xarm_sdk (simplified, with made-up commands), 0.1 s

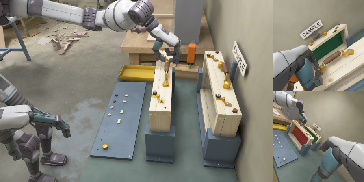R 619 -515 348, 25 15 -96, 84 46 30, 119, tips 21 -14 152, 30 130 154, 6 130 155. L 931 39 272, 0 1 -100, -100 3 0, 4, tips 24 -40 133, 27 -75 135, 8 -54 93. Base. Camera 952 -829 783, -16 77 -62, 99 15 -6
right.set_servo_cartesian([618.5, -515.2, 347.6, 162.8, -0.5, 119.1])
right.set_gripper_position(850)
right.move_thumb(21.3, -13.6, 151.9)
right.move_index(29.9, 129.6, 153.6)
right.move_middle(5.7, 130.3, 154.5)
left.set_servo_cartesian([931.0, 39.5, 271.6, 179.8, 0.8, -91.8])
left.set_gripper_position(31)
left.move_thumb(24.0, -39.9, 132.9)
left.move_index(26.6, -75.3, 134.6)
left.move_middle(8.5, -54.1, 92.6)
base.move(0.0, 0.0, 0.0)

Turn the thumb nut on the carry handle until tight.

right.set_servo_cartesian([620.0, -515.7, 346.7, 162.9, -0.5, 119.1])
right.move_thumb(21.2, -13.5, 151.9)
left.set_servo_cartesian([932.8, 39.6, 265.7, 179.4, -0.1, -115.7])
left.set_gripper_position(15)
left.move_thumb(24.1, -41.9, 133.3)
left.move_index(26.6, -74.7, 135.7)
left.move_middle(8.4, -54.9, 92.7)
base.move(0.1, 0.0, 0.0)
